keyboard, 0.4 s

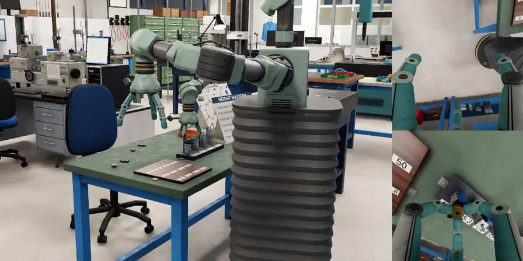R -31 516 2096, 1 100 0, 39 -1 92, 18, tips 0 -18 132, 15 10 132, -12 7 130. L -155 278 1396, 0 100 0, 22 0 97, 142, tips 0 82 147, 71 -41 147, -71 -41 147. Base. Camera 582, 0 22 98, 100 -1 0

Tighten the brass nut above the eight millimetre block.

R> a2 s3 e47 x15 thumb 0 -1 1 index 1 1 1 middle -1 0 2
